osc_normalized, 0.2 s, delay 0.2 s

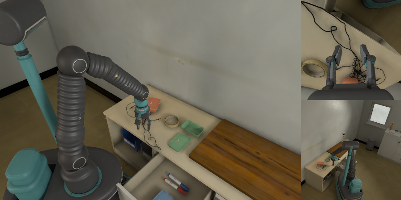R 357 249 448, 0 0 -100, -98 22 0, 45. Camera 399 -596 1282, 0 79 -61, 100 -4 -4

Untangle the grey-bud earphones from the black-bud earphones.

[-0.001, -0.005, -0.078, 0.000, 0.000, 0.000, 0.71]
